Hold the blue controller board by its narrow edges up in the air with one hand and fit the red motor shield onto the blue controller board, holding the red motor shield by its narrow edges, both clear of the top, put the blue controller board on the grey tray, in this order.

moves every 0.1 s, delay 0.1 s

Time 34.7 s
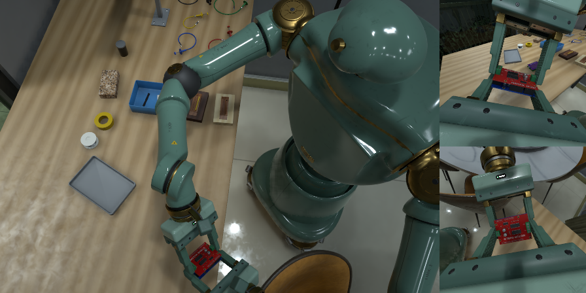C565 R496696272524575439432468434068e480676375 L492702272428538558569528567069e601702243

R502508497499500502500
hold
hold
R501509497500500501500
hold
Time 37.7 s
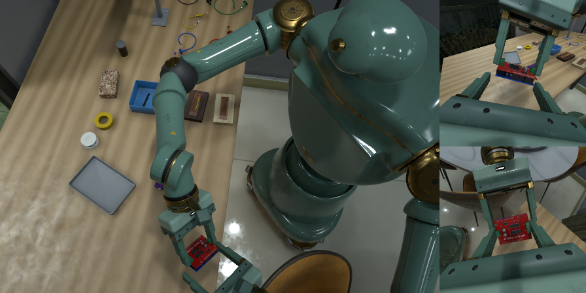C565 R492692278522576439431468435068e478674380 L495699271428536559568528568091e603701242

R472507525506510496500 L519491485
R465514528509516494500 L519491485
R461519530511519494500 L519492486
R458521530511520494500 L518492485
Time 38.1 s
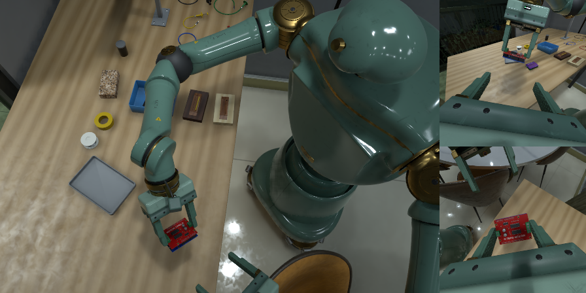C565 R478698289516582444417481448068e474674389 L503695264427536559568528568091e611698239

R457521530511522494500 L515493488
R458521530510522494500 L510495492
R458522530510522495500 L506497495
R458522530509523496500 L503498498
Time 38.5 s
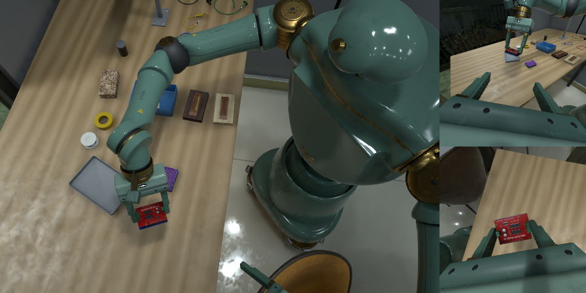C565 R458707302507589454403495477068e473674396 L508693260428536559568528567091e616695238

R458521530508523496500
R457521531508523497500
R457520531508524498500
R458520531507524498500
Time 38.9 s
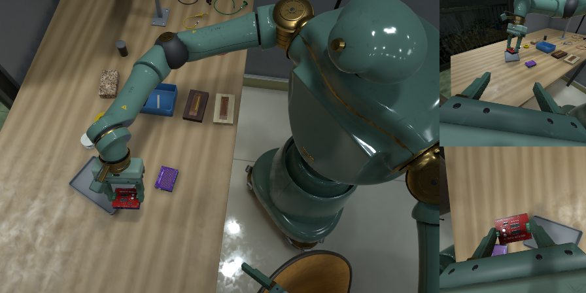C565 R440717314497593464401501512068e472675399 L508693260428536559569527567091e616695238

R458521530506524499500
R459521530506524499500
R464522527505521500500
R472523520504516501500
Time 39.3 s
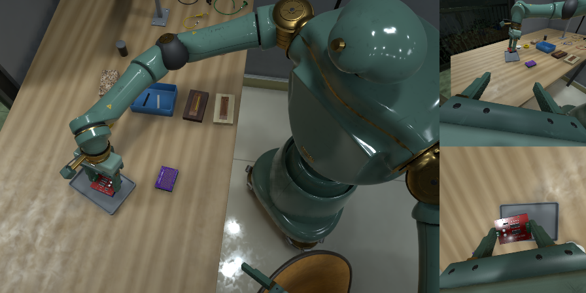C565 R422726327489596475411501545068e473676398 L508693260428536559569527567091e616695238

R483522512503510501500
R493517505501505501500
R499510501
hold
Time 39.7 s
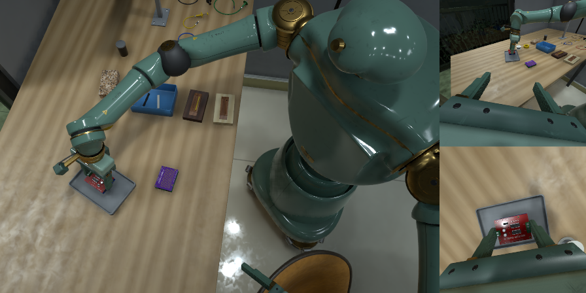C565 R417734330486597478416500554068e474679396 L508693260428536559569527567091e616695238

hold
hold
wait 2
R500499499
hold
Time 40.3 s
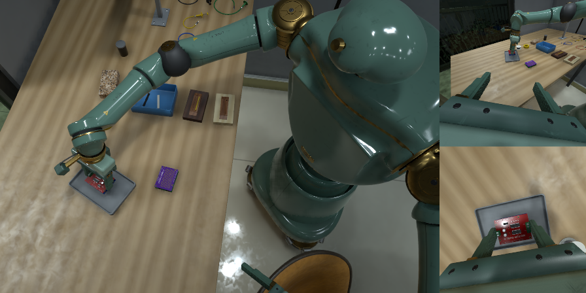C565 R417734330486596478416500554068e474679396 L508693260428536559569527567091e616695238

hold
hold
R501501501
R501504501
R501508500
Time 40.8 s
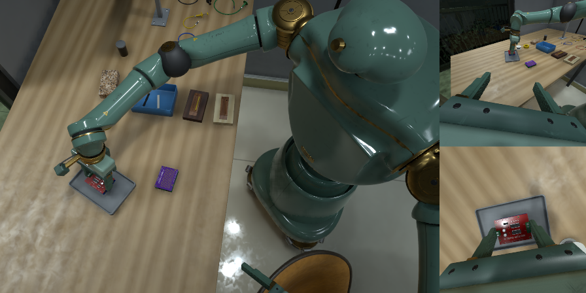C565 R417735330485596478416499554068e474679396 L508693260428536559569527567091e616695238

R501509500
R500508500
R500506501
R501504501
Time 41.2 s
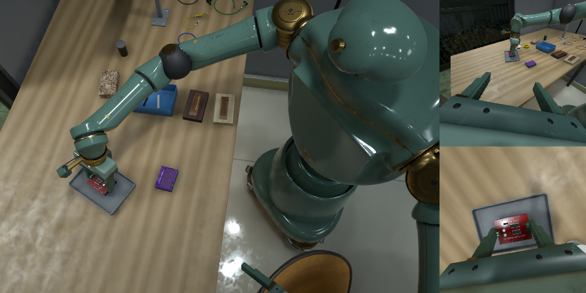C565 R417739330486596478416500554068e475681395 L508693260428536559569527567091e616695238

R501503500
R501502500
R501501500
hold
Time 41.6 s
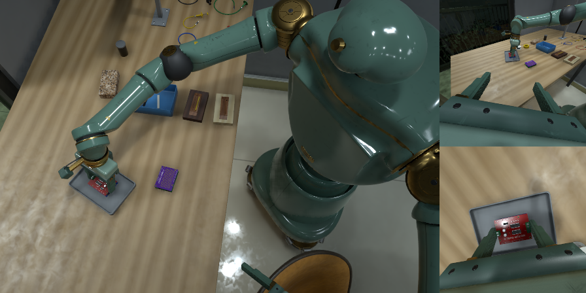C565 R417740330485596478416500554068e475682395 L508693260428536559569527567091e616695238

R500501500501500499500
hold
hold
R500501501500500500511
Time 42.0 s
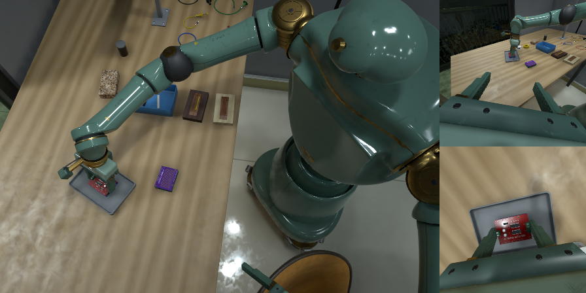C565 R417740330486597479416500554068e475681394 L508693260428536559569528567091e616695238

hold
hold
hold
hold
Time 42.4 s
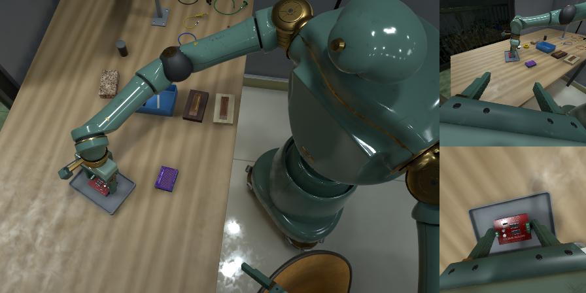C565 R417741330486597479416500554079e475682394 L508693260428536559569527567091e616695238

hold
R501498500
R501496500
R502492501
R505483503
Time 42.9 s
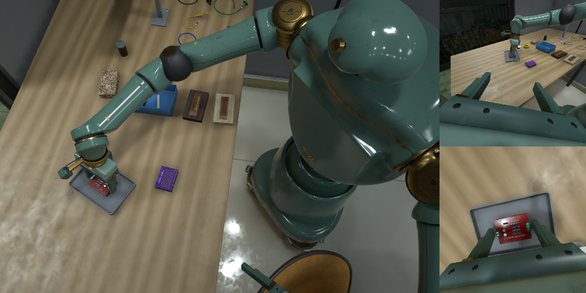C565 R417739330486597479416500554079e475681395 L508693260428536559569527567091e616695238

R509475506
R518469511
R527466516
R532465519
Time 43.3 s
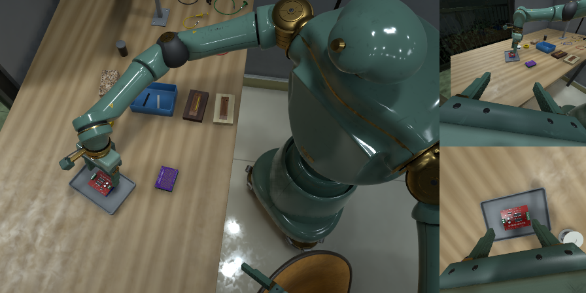C565 R425727334486597479416499554079e472677407 L508693260428536559569527567091e616695238

R533468519
R526476515
R518484511
R509492505
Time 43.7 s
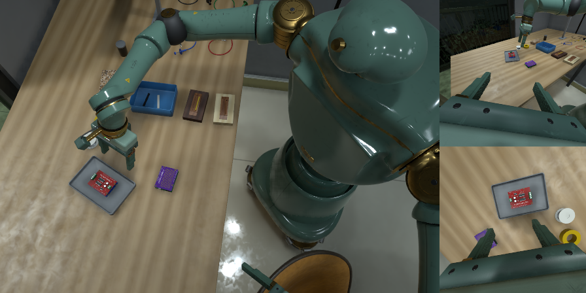C565 R436716341486597479416499554079e472673419 L508693260428536559569527567091e616695238

hold
R501499500
hold
hold
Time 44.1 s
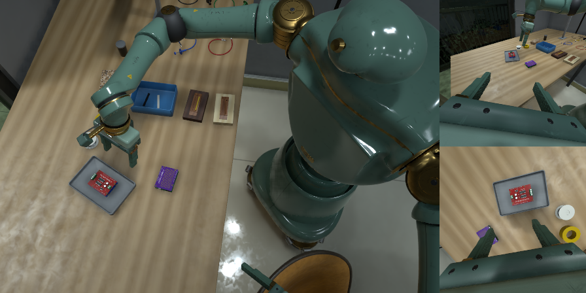C565 R436716341486597479416500554079e472672419 L508693260428536559569527567091e616695238

hold
hold
hold
hold
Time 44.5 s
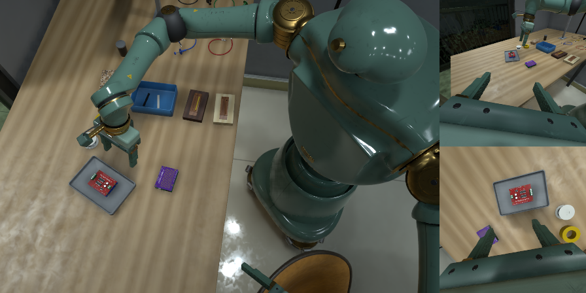C565 R436716341486597479416500554079e472672419 L508693260428536559569527567091e616695238

hold
hold
hold
hold
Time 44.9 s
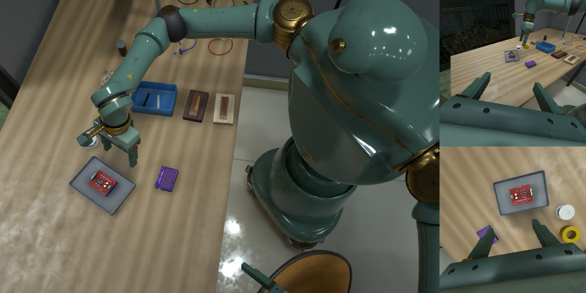C565 R436716341486597479416500554079e472672419 L508693260428536559569527567091e616695238

done
